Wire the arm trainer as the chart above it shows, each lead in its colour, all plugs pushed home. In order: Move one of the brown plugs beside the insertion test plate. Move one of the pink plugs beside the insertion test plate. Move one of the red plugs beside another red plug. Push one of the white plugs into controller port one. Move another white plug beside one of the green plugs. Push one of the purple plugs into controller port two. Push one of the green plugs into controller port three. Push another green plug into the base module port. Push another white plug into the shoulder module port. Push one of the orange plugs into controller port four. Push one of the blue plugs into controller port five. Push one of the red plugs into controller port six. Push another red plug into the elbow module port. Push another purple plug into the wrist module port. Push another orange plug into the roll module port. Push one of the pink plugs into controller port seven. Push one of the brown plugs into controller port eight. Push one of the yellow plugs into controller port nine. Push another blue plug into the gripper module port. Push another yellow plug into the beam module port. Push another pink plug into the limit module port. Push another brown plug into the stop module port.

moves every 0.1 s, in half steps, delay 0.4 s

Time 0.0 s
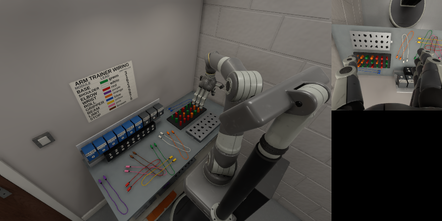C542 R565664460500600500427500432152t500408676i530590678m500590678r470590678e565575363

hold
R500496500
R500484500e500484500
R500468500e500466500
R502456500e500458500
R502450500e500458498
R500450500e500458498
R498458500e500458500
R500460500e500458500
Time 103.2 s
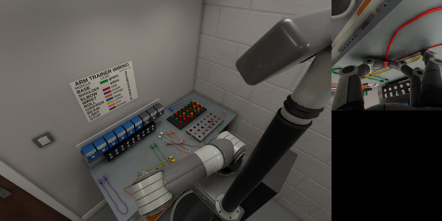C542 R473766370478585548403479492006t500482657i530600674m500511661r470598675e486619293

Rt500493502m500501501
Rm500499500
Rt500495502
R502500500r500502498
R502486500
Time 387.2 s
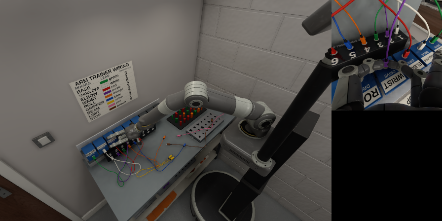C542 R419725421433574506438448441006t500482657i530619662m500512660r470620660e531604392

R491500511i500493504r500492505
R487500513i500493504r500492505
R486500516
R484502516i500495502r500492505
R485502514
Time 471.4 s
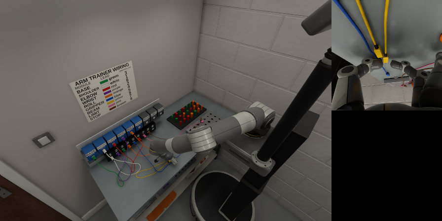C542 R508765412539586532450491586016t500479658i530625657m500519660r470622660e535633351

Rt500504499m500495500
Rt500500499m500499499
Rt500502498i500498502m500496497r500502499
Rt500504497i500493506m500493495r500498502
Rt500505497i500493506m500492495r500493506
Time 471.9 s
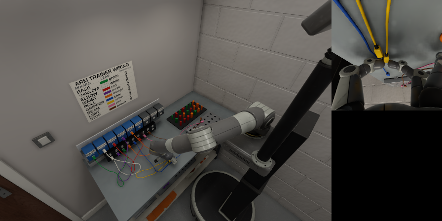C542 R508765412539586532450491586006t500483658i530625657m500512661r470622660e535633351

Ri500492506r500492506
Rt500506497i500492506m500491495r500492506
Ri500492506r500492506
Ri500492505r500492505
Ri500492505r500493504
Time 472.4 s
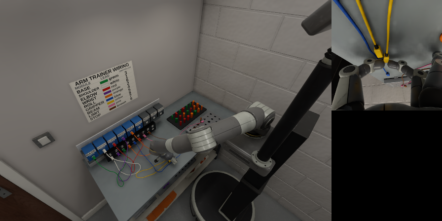C542 R508765412539586532450491586005t500483658i530618662m500512660r470618663e535633351

R502502502i500492505
R507502509500498500500i500492505r500494503
R510500521i500492505r500493504
R515500529498496498500i500492505r500493503
R517502530498496498500i500492505r500495502
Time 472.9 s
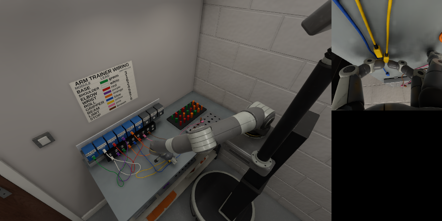C542 R508765412539586532450490586005t500483658i530609668m500512660r470606671e535633351

R517502530498496498500
R517504530498496498500i500495503r500497501e495502509
R517504530498498496500e493502513
R515504527500498496500
R510504517
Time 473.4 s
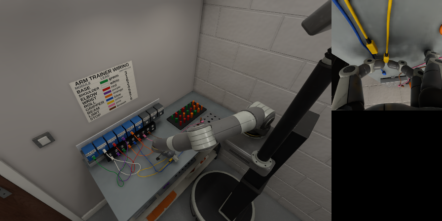C542 R510765418537587534447490584005t500483658i530605672m500512660r470597675e535631352

hold
hold
hold
Rt500503499i500498501m500495498
Rt500499500i500501500m500499500
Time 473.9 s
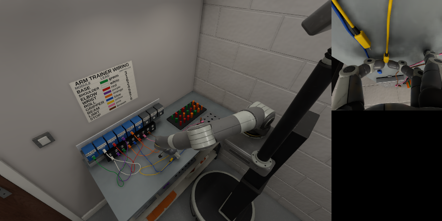C542 R513765424535586536444489582005t500483658i530604672m500512660r470594676e535631353

Rt500498500i500499500m500502500
Rt500497500i500499500m500503500
Rt500496500i500498501m500505500
Rt500492500i500505497m500509500r500509496
Rt500494500i500507495m500509500r500516491
Ri500510493r500517490
R500500502498500498500i500516487r500516489
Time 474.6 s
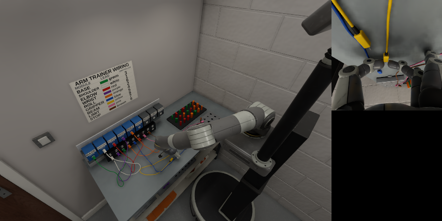C542 R513765424536586535444489582008t500481658i530605671m500513660r470594676e534631353

R500500502i500513490r500512492
Ri500508494r500509494
Rr500506495
Rr500504496
Ri500501499
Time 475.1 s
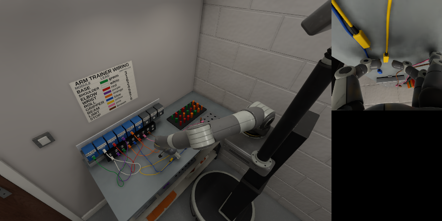C542 R513765424537586535444491583025t500475658i530617663m500523660r470613666e534631354

hold
hold
R498502498r500501500
R494506497
R489508495
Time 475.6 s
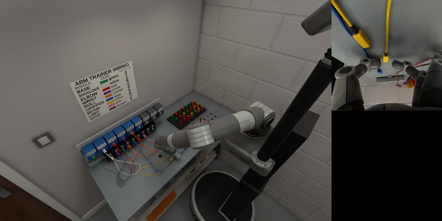C542 R513765424537586534444491583026t500474658i530623659m500523660r470623658e534631354

R487508495
R492506497
hold
R498504498
hold
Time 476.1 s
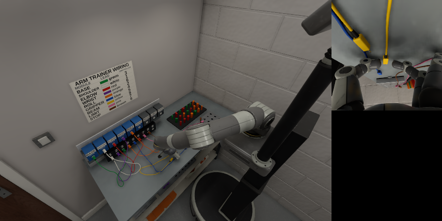C542 R512766423537586534444491583026t500474658i530623659m500523660r470625656e534633354

hold
hold
Rt500501500m500499500
R498510496t500505500m500495500
R497516494
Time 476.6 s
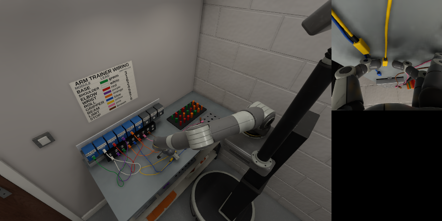C542 R511767423537586534444491583025t500475658i530623659m500523660r470625657e533633355

R496516496m500495500
Ri500501499m500495500
R496514500t500501502m500495500
Rt500497502m500495500
Rm500495500
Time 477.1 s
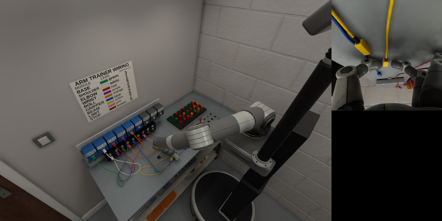C542 R511767422537586534444492583018t500478656i530624658m500520660r470625657e533634355

Rt500498502m500499499
Rt500506500i500499501m500489494r500498502
Rt500513496i500496503m500480487r500494505
Rt500517492i500492507m500474481r500491508
Rt500517493m500474482r500492506
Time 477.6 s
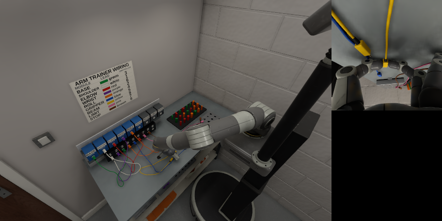C542 R511768422537587534444491583011t500478655i530623658m500513660r470625657e533634355

Rr500492506
Ri500491507r500492506
Rt500517492i500490508m500473481r500492505
R500512500i500491507r500492505
R502502500
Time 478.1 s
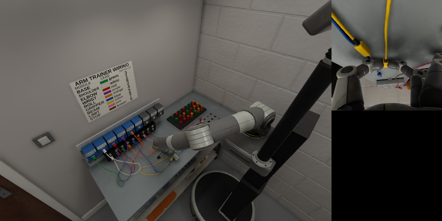C542 R511768422536587534445491583007t500481655i530622659m500511659r470615665e533634354

R502490500r500494503
R502472500
R502458500t500517491i500492506m500471480r500495502
R500456500t500514493i500492505m500475484r500494503
R500462500t500511495i500492505m500480488r500492504
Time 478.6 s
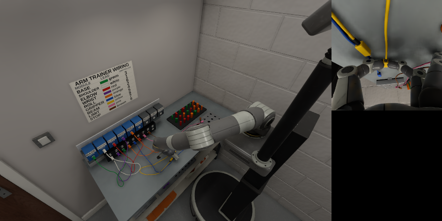C542 R510767422536587535444490583006t500482656i530619662m500511660r470605672e534634354

R500476500t500508497i500492505m500485492r500492503
Ri500492505r500496501
hold
Ri500497501r500502499
R500498502
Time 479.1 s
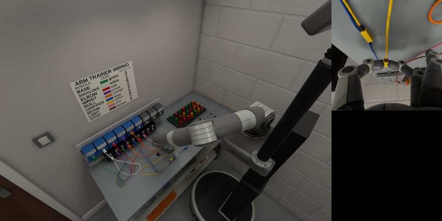C542 R510757422536587534444491583006t500482656i530606671m500511660r470595677e535626353

R501486510
R502474520500498500500i500497501r500502500
R499466528502488502500
R498462532504476504500i500496502
R493464531504468504500
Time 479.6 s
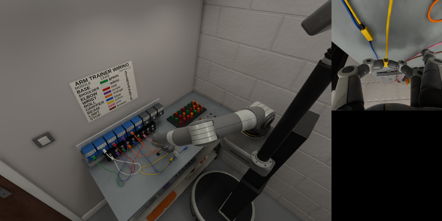C542 R510756423537586534444491583007t500481657i530599674m500511661r470593677e535625353

R491468531506464503500e520474480
R490474533507464505500t500510495m500482489e518478482
R487480532505464506500t500512494m500480487
R485482530505464506500t500510495i500499500m500482489r500499500
R485486532505466508500t500512494m500480487
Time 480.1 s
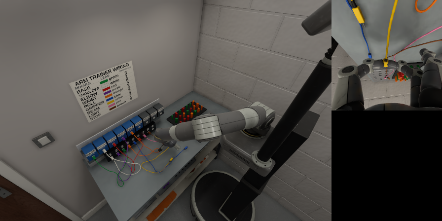C542 R509747431527586543430488570007t500481657i530595676m500511661r470595677e538617353

R483488530505466508500t500513493m500477485
R483490530503464508500t500515492m500475483r500501499
R483490528503464508500t500516491m500472480
R483492528503466508500t500517490m500471479
R481496526501466508500
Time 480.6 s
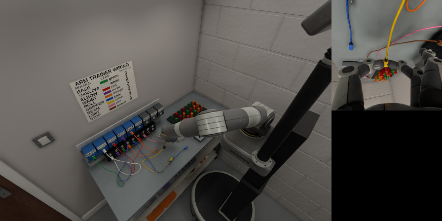C542 R505742440506585552411481542006t500482657i530594677m500511661r470593677e541610352

R479498524501464508500
R479500526501464508500
R479502524499464508500
R474504523499464508500
R474506523499466506500
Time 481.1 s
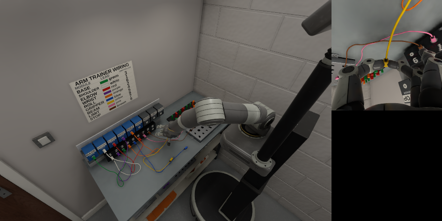C542 R499740447483584552404474510006t500482657i530594676m500511661r470594676e540602360

R474508521497464506500
R472510521497464508500
R470512521497464508500
R470514519495464507500
R470514521495466507500
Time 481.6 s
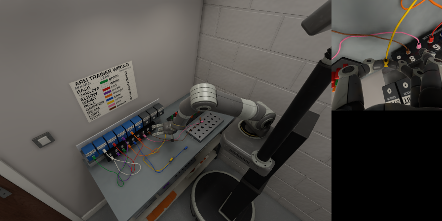C542 R492741453461582542408468477006t500482657i530594676m500511661r470594676e537598378

R468516524495466507500
R468518522495468507500
R466516522494472505500
R470516519496480502500
R475514515498490502500
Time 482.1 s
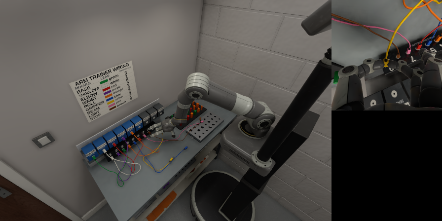C542 R483744458445580524423462449006t500482657i530594676m500511661r470594676e534599401

R487508507t500516491m500473481r500499501
R496502502t500514492m500475483
Rt500511494i500496502m500480487r500496502
Rt500508497m500485492
Ri500509496r500509496
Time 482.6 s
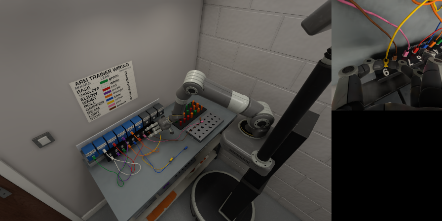C542 R474748463439578511435458437006t500482657i530594676m500511661r470594676e533604416

Rt500508496i500517491r500517491
Ri500517491m500485491r500517490
Ri500517489r500517489
Ri500516488r500516488
Ri500515488r500513490
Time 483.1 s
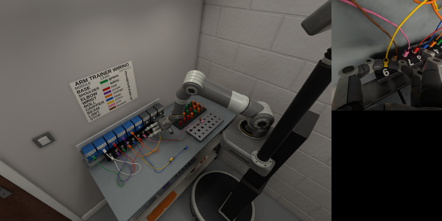C542 R474749463439578511435458437007t500482657i530597676m500512661r470597675e533605417

Rr500509493
hold
hold
hold
R495510507498498500500
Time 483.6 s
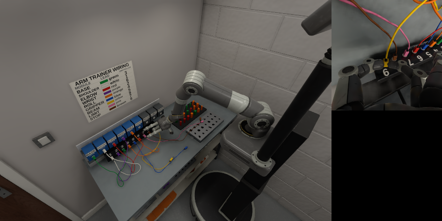C542 R474749463439578511435458437007t500482657i530622658m500512661r470622659e533605417

R489522511
R486528518500498498500
R486526518500498498500
R488516515
R490508515
R489502511
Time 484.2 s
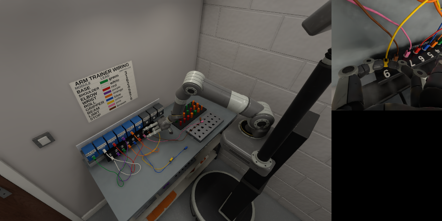C542 R473751464438578510435457437007t500482657i530625656m500512661r470625656e533607419

R489500511
hold
hold
R494500505500498500500
hold
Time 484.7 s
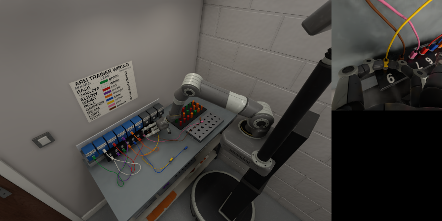C542 R470755468439579509435458436006t500482657i530625656m500512661r470625656e532612423

hold
hold
Rt500501500i500499501m500496498r500499501
Rt500505498i500496504m500489494r500495504
Rt500510496i500493506m500482490r500493506
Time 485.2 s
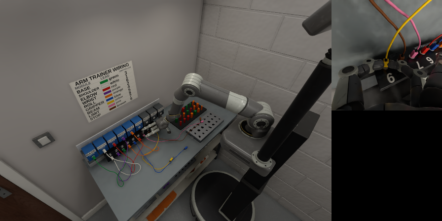C542 R470755468439579509436458436006t500482657i530625656m500512661r470625656e532612423

Rt500515492i500493506m500475483r500493506
Rt500516491i500492506m500473481r500492506
Rt500518490i500492506m500471479r500492506
R494500505i500492506r500492506
R493500507i500492505r500492505
R489500509i500492505r500492505
R487500511i500492505r500492505
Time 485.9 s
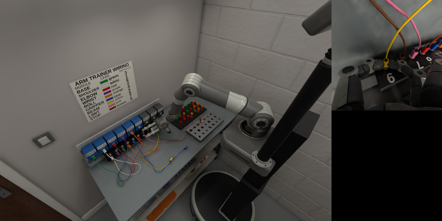C542 R470755469439579509436458436006t500482656i530617663m500511660r470617664e532612424

R485500514i500492505r500492505
R484500516i500492504r500492505e496510500
R483502514e496510500
R483502514
Ri500497501r500492505
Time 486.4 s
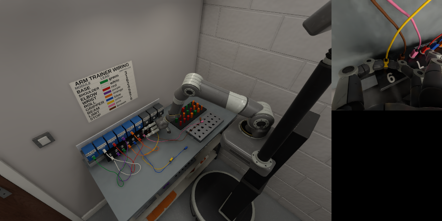C542 R469755469439579509436457436006t500482656i530605671m500512660r470610668e532612424

hold
R489502507
R494500503
hold
R494502503
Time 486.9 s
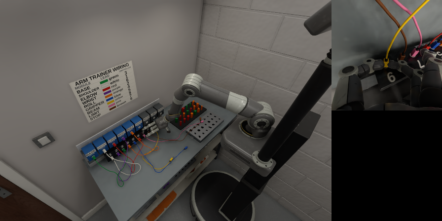C542 R469755470439578508436457436006t500482656i530596676m500512660r470610669e532613424

hold
hold
Rt500509496m500484491r500496502
Rt500500501m500499500r500499500
Rt500498500m500501500r500500501
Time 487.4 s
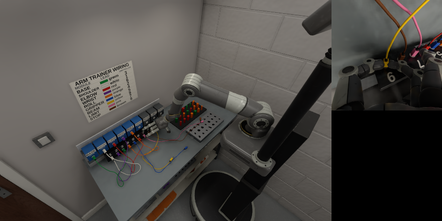C542 R469755470438578509436457436006t500482657i530595676m500512660r470609669e532613424

Rt500497500m500502500r500499501
Rt500496500m500503500r500499501
Rt500492501i500509496m500510499r500503498
Rt500491500i500517491m500510499r500505496
Rt500496501i500517490m500507500r500507495
Rt500500501i500516489r500511491
Ri500514489
